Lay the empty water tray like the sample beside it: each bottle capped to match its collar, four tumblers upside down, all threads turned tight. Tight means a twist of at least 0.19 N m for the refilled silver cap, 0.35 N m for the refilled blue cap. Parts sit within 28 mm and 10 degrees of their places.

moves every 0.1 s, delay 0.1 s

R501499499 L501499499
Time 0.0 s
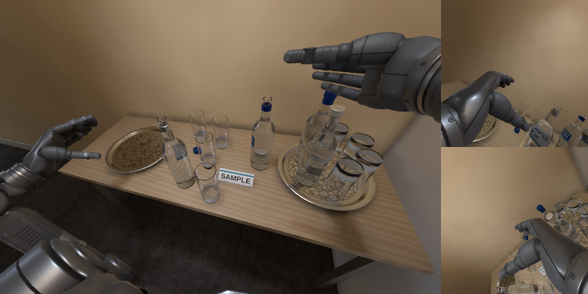C544 R529520317428511569569526567096t515488623i521606624m504606625r487607622l472604602e606554247 L407562334588518545535541416096t515512623i521394624m504394625r487393622l472396602e413626267 E530535

R501497498 L500497499
R500491498e499491497 L500491498e496493492
R499484497501500500500e498484494 L500484498501500500500e494485486
R499478496e498479491 L500479498e494479485
R501476497e498476491 L500476498e493477487
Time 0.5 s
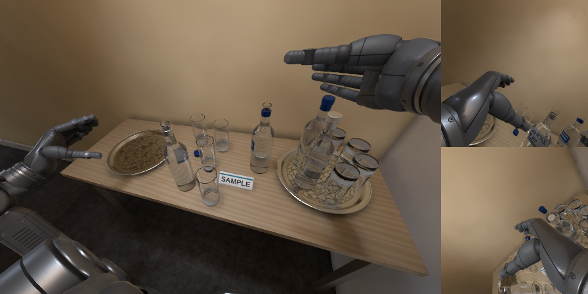C543 R530520318429511569569525568096t515488623i521606624m504606625r487607622l472604602e607554248 L408562336588518545535542416096t515512623i521394624m504394625r487393622l472396602e413627267 E530535

R501472499e497473492 L500472499e490475490
R501475500e497475493 L501474500e493476492
R501479500e497478493 L501478500e497478493
R502480500e498480493 L501479499e498479493
R502480500e498479494 L502479499e497479493
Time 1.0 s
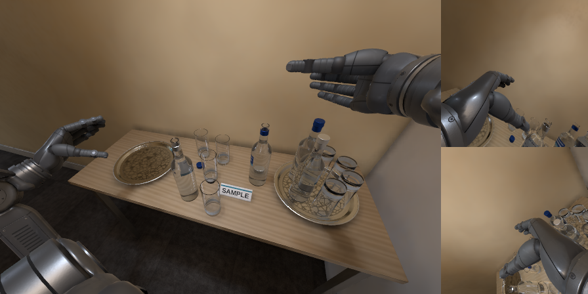C540 R534520324429511569569526567096t515488623i521606624m504606625r487607622l472604602e609555249 L412563343588517544534542416096t515512623i521394624m504394625r487393622l472396602e413628268 E530535

R502480500e498480494 L502480500e498479493
R502480500e498480495 L501480500e498479494
R502480500e498480495 L501479500e497478495
R501481500e498480496 L501479500e497479495
R501481501e498481496 L501480500e497479495
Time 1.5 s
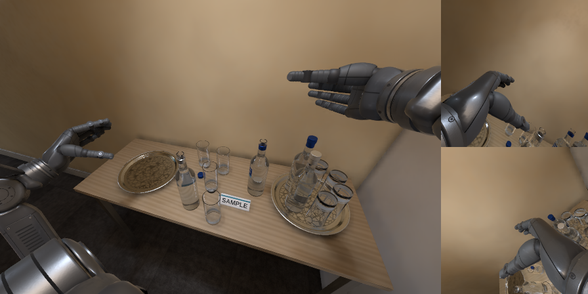C538 R537522329429511570570526567096t515488623i521606624m504606625r487607622l472604602e611557251 L415564347588518544534541416096t515512623i521394624m504394625r487393622l472396602e414629270 E530535

R502481501e498481497 L501480500e497479494
R502480500e498480497 L502479501e497478494
R502480500e498479497 L502479501e497477494
R502483501e499481497 L501481500e497478493
R502486501499500500500e499484497 L501486500e499480491
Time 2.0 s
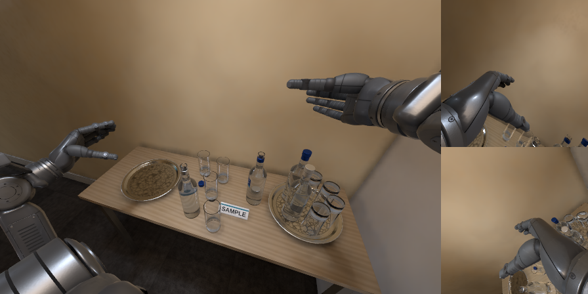C536 R539524332429511570570526567096t515488623i521606624m504606625r487607622l472604602e612558252 L417566351588518544534542416096t515512623i521394624m504394625r487393622l472396602e414629270 E530535

R502491500e499490499 L502491500499500500500e499487492
R502497500 Le498494495
hold
hold
hold
hold
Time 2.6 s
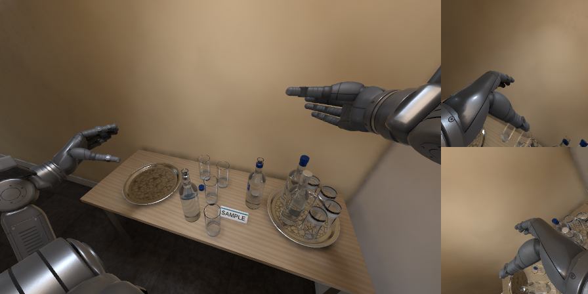C536 R540526334429511569570526567096t515488623i521606624m504606625r487607622l472604602e612559251 L418568352588518544534541415096t515512623i521394624m504394625r487393622l472396602e414629268 E530535

E494502
E473510
E442522
E414533
E401538
L501499500 E410535
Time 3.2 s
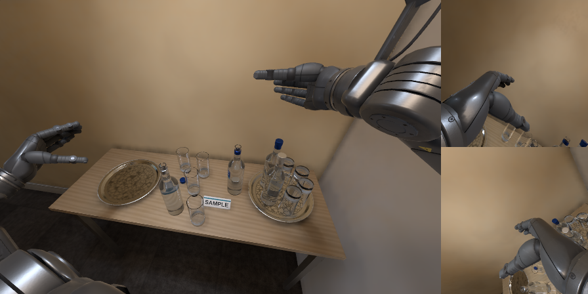C540 R518524341417511554555526579096t515488623i521606624m504606625r487607622l472604602e605557275 L395566335578518561550541424096t515512623i521394624m504394625r487393622l472396602e407627252 E519540

R501499500 E438524
hold
hold
hold
hold
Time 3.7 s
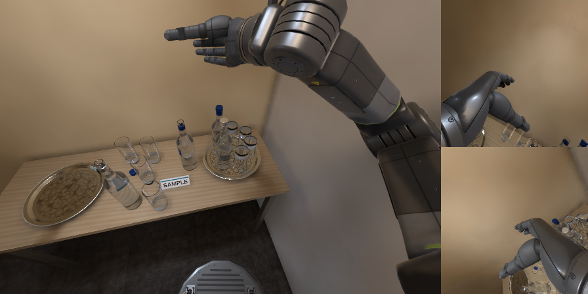C548 R480522344404511524527526593096t515488623i521606624m504606625r487607622l472604602e584554309 L366564298554518582572541444096t515512623i521394624m504394625r487393622l472396602e405624224 E500547

hold
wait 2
B500503501
B500511505
B499520509
B499529512
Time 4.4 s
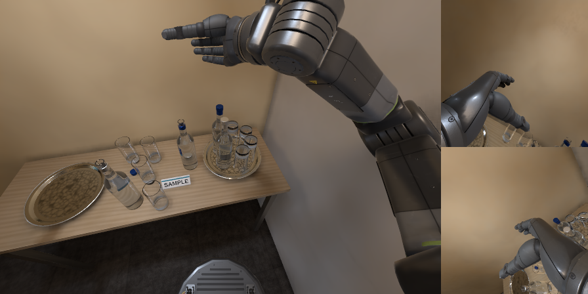C548 R480521343404511524526526593096t515488623i521606624m504606625r487607622l472604602e583554309 L365563298553518583572541444096t515512623i521394624m504394625r487393622l472396602e404624223 E500547

B499536515
B499543519
B498549521
B498553523
B497556525
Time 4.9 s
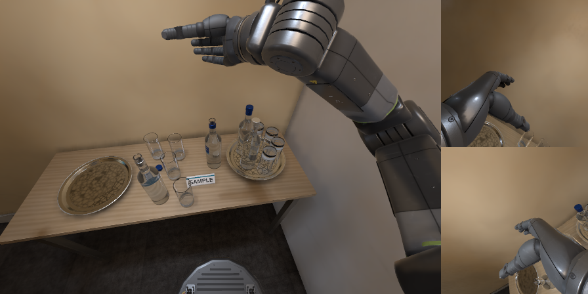C548 R480522343404511524526526593096t515488623i521606624m504606625r487607622l472604602e587554308 L365564298554518583572541444096t515512623i521394624m504394625r487393622l472396602e407624224 E500547

B497558526
B497558525
B498558525
B498556524
B498553522
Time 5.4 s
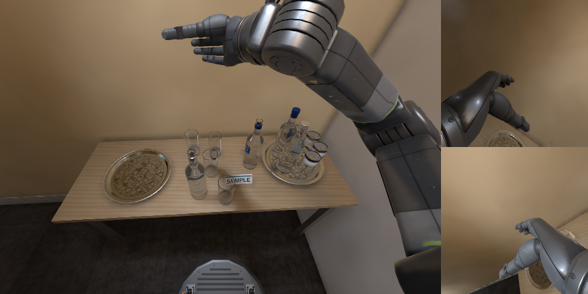C548 R480522343404512524526526593096t515488623i521606624m504606625r487607622l472604602e588554309 L366564298554518583572541444096t515512623i521394624m504394625r487393622l472396602e408624224 E500547

B498547520
B498541518
B499535516
B499527512
B499518508
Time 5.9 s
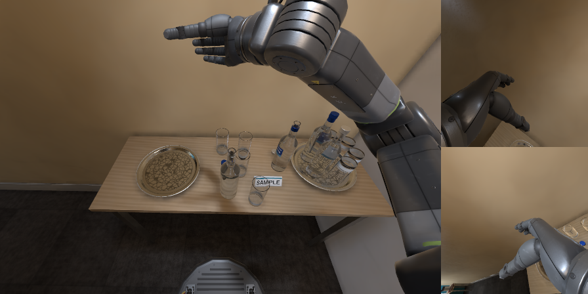C548 R481522343404511524526526593096t515488623i521606624m504606625r487607622l472604602e587554309 L366564298554518582572541444096t515512623i521394624m504394625r487393622l472396602e407624224 E500547

B500510504
hold
hold
hold
hold
